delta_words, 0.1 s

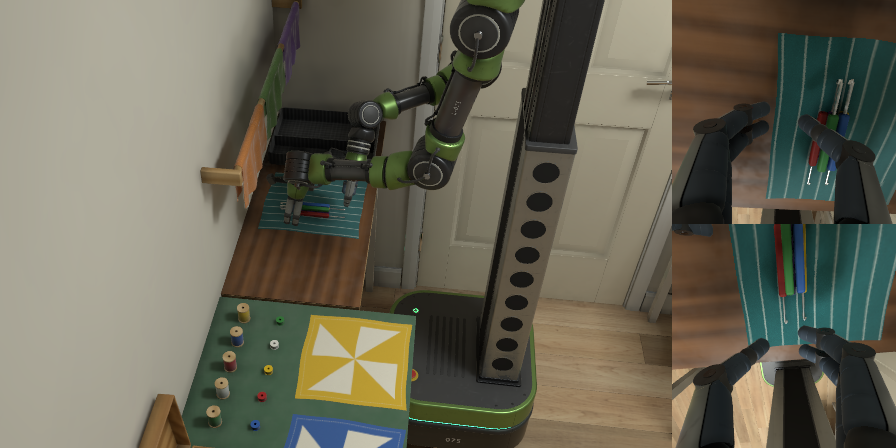R 35 1415 1659, -15 99 3, 13 -1 99, 32, tips 0 -25 146, 12 24 147, -12 24 147. L -114 1454 1625, -16 99 2, 13 0 99, 31, tips 0 25 145, 12 -23 147, -12 -24 146. Base. Camera 1506, 0 68 74, 100 0 0

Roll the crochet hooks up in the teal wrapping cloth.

R left 6 down 22 near 41 tipnear 1 tipright 2 open 1t500500500i500500500m500500500 L left 12 down 7 near 7 tipright 1 close 1t500501500i500500500m500500500 B500500500
